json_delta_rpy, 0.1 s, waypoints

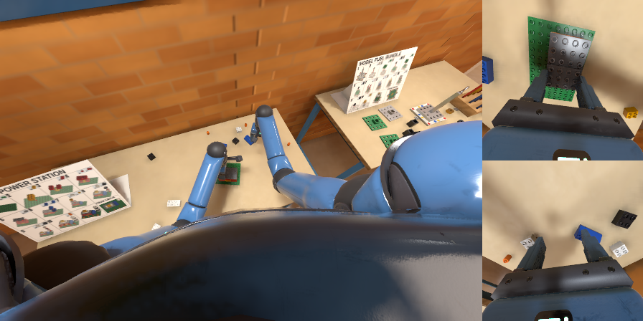R 555 -220 807, 0 0 -100, 46 89 0, 70. L 413 12 806, 1 0 -100, -96 27 -1, 57. Base. Camera 88 -13 1583, 43 -9 -90, -22 -98 0

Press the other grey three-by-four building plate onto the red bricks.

{"right": {"position": {"x": 0.4, "y": 0.1, "z": -1.3}, "rotation": {"roll": -0.1, "pitch": -0.1, "yaw": -0.4}}, "left": {"position": {"x": -0.8, "y": 0.1, "z": -18.1}, "rotation": {"roll": 0.3, "pitch": 0.5, "yaw": 0.8}, "grip": 0.50}, "base": {"forward": 0.6, "left": -0.5, "turn_left": 0.0}}
